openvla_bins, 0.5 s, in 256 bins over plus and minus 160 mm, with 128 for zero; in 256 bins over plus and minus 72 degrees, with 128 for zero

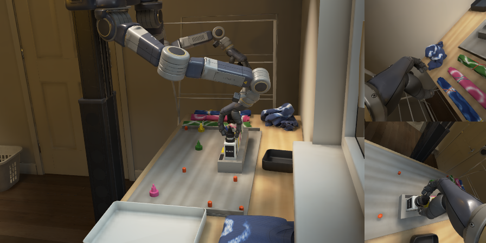R 179 42 1491, 5 95 32, -75 -18 64, 37, tips 15 21 124, 24 73 126, 7 73 125, -10 40 66, -21 40 59. L 292 -240 2083, 5 95 31, -88 -10 46, 60, tips 15 -9 124, 24 -84 125, 7 -84 125, -10 -40 66, -22 -39 60. Base. Camera 674, -5 -95 -32

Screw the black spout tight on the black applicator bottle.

128 128 128 128 116 124 98 128 128 128 128 128 128 128 128 128 128 128 128 128 128 128 128 128 128 128 128 128 159 128 128 128 128 128 128 128 128 128 128 128 128 128 128 128 128 128 128
